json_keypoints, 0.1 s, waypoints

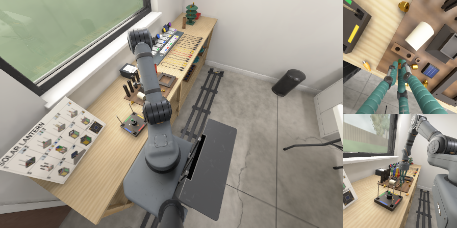R 386 -395 64, 0 0 -100, 96 -27 0, 12. Base. Camera -30 106 841, 23 -48 -85, -90 -43 0
{"arm": {"points": [385.7, -395.1, 183.7, 370.8, -390.2, 63.7, 401.7, -398.9, 63.7]}, "base": [0.0, 0.0, 0.000]}

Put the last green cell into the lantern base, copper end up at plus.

{"arm": {"points": [385.2, -394.3, 197.0, 376.0, -390.8, 77.0, 395.3, -396.4, 77.0]}, "base": [0.2, 0.2, -0.001]}
